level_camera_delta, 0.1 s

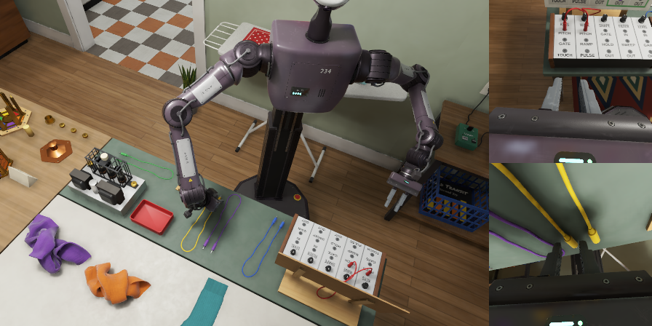R -30 1253 728, 44 78 45, -71 0 70, 27. L 637 1082 624, -36 70 -62, -86 1 50, 26. Base. Camera 1277, 5 80 59, 100 -7 0

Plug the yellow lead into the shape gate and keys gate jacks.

R500507499500500500500 L500500500 B500500500
